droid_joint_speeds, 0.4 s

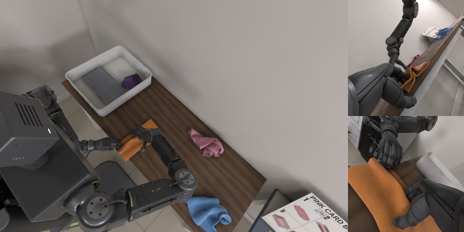R joints 69 31 -106 102 88 -37 -37, 382 3 819, 0 -1 -100, -18 98 -1, 59, tips 12 4 105, 17 76 105, 3 75 105, -11 70 102, -23 72 92. L joints 21 50 -108 121 -78 -61 107, 252 53 800, 52 -36 -78, -64 45 -63, 39, tips 13 -15 104, 18 -66 105, 3 -67 105, -11 -64 102, -23 -66 92. Torso joints 758. Base. Camera 188 -304 1828, 40 24 -89, 70 -70 13

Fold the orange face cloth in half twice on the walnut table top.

[0.00, 0.00, 0.00, 0.00, 0.00, 0.00, 0.00, 0.27, 0.000, 0.000, 0.000, 0.000, 0.000, 0.000, 0.000, 0.000, 0.000, 0.000, 0.000, 0.000, 0.000, 0.000, 0.000, -0.03, -0.03, 0.00, -0.05, -0.10, -0.04, 0.06, 0.51, 0.000, 0.000, 0.000, 0.000, 0.001, 0.003, 0.000, 0.003, 0.000, 0.000, 0.000, 0.000, 0.000, 0.000, 0.000, 0.000, 0.000, 0.000, 0.000]
